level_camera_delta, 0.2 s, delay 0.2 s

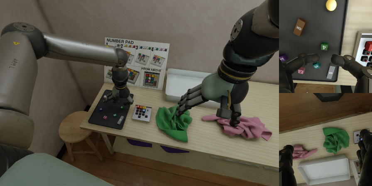R 193 322 212, 0 100 0, -94 0 35, 126, tips 0 -75 145, 23 74 147, 0 74 147, -23 74 147. L -101 603 467, -5 100 2, 96 6 -29, 19, tips 0 19 129, 23 -100 132, 0 -17 131, -23 -101 131. Base. Camera 1452, 0 74 68, 100 0 0

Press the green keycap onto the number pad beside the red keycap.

R501500500 L493514502500501500501t500500500i500496497m500500500r500498498 B500500500
